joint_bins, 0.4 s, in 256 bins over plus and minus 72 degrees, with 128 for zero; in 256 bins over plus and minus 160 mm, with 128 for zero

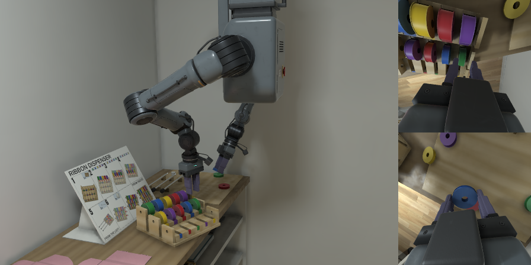R joints -23 86 -45 107 -1 1 63, 248 -419 107, 35 35 -87, 50 -85 -14, 57. L joints 64 2 -111 96 -69 -27 155, 261 -45 131, -2 -4 -100, -46 -88 5, 30. Torso joints 760. Base. Camera -230 1409 677, 29 -94 -20, -96 -29 -3

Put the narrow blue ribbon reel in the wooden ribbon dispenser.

134 114 129 132 127 132 103 127 129 134 138 123 140 142 110 80 128 128 128 128
